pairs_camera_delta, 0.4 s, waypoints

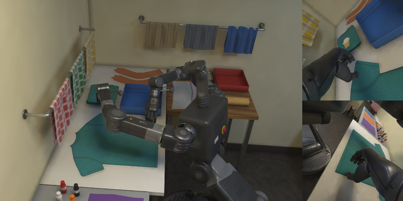R 20 111 1969, -4 84 55, -15 54 -83, 40, tips 15 20 124, 22 74 125, 4 75 125, -12 75 122, -27 77 109. L -290 41 2017, -14 82 55, 8 56 -82, 40, tips 15 -20 124, 21 -74 125, 4 -75 125, -12 -75 122, -27 -77 110. Base. Camera 1246, 4 -83 -55

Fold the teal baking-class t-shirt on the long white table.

R: position x=+2 y=+26 z=+15 rotation rx=-0.1 ry=-0.4 rz=-0.4 grip=+1 thumb thumb_x=+0 thumb_y=-1 thumb_z=+0 index index_x=+0 index_y=+0 index_z=+0 middle middle_x=+0 middle_y=+1 middle_z=+0 ring ring_x=+0 ring_y=+0 ring_z=+0 little little_x=+0 little_y=+0 little_z=+0 | L: position x=-20 y=+25 z=+48 rotation rx=-0.3 ry=+0.6 rz=-0.1 grip=+1 thumb thumb_x=+0 thumb_y=+1 thumb_z=+0 index index_x=+0 index_y=+0 index_z=+0 middle middle_x=+0 middle_y=-1 middle_z=+0 ring ring_x=+0 ring_y=+0 ring_z=+0 little little_x=+0 little_y=+0 little_z=+0 | base forward=+0 left=+0 turn_left=+0.0
